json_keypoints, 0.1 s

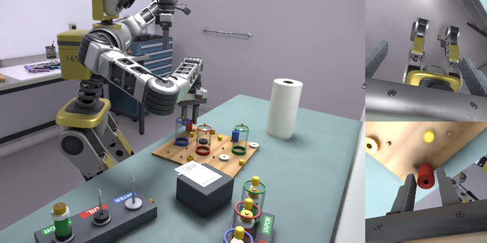R 359 -139 46, 0 0 -100, -89 -47 1, 32. L 255 115 287, 0 0 -100, 0 -100 0, 110. Base. Camera 311 -1145 476, 2 92 -39, 100 0 5
{"right": {"points": [359.9, -138.7, 166.3, 382.4, -126.9, 46.1, 336.2, -151.2, 46.4]}, "left": {"points": [254.6, 115.2, 407.2, 254.6, 50.1, 287.2, 254.5, 180.1, 287.1]}, "base": [0.0, 0.0, 0.000]}

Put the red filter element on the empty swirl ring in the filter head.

{"right": {"points": [359.7, -138.7, 159.8, 382.4, -126.8, 39.7, 336.1, -151.1, 39.9]}}
